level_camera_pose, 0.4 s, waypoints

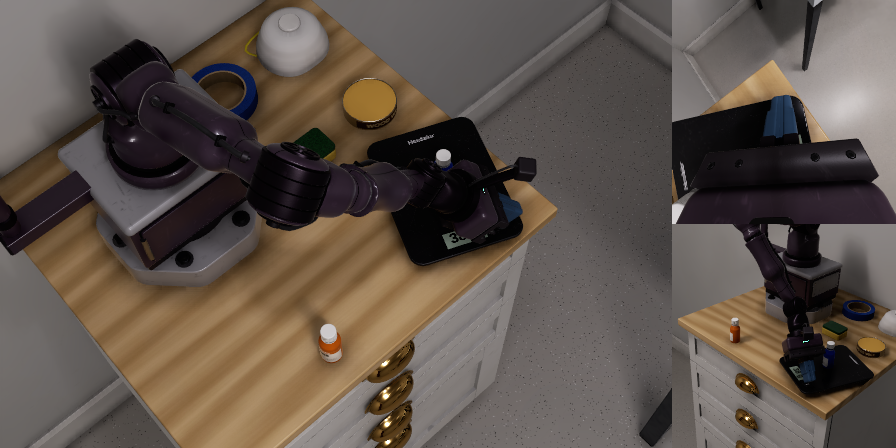R 169 1149 668, 67 72 16, 24 0 -97, 0. Camera 1197, -5 87 50, 100 6 0
R542787417567572516524500403000

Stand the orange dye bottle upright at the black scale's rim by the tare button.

R542783417567572516523500403000
